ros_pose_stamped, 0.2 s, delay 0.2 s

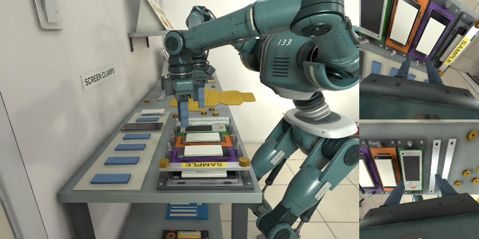R 408 -5 113, 0 0 -100, -8 -100 0, 79. L 507 176 116, 1 0 -100, 8 100 0, 40. Base. Camera 639 795 343, -18 -92 -34, -97 22 -7
right_pose: {position: {x: 0.4077, y: -0.0046, z: 0.1127}, orientation: {x: 0.999, y: -0.039, z: -0.001, w: 0.002}}
right_gripper: {position: 0.0794}
left_pose: {position: {x: 0.5073, y: 0.1764, z: 0.1158}, orientation: {x: 0.042, y: 0.999, z: -0.001, w: 0.007}}
left_gripper: {position: 0.0402}
base: {forward: 0.0000, left: 0.0000, turn_left: 0.000}

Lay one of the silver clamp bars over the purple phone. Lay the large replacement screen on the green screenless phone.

right_pose: {position: {x: 0.4459, y: -0.0917, z: 0.1054}, orientation: {x: 0.997, y: -0.071, z: -0.004, w: 0.005}}
left_pose: {position: {x: 0.4694, y: 0.0827, z: 0.1111}, orientation: {x: 0.075, y: 0.997, z: -0.003, w: 0.004}}
left_gripper: {position: 0.0403}
base: {forward: 0.0000, left: 0.0003, turn_left: 0.000}
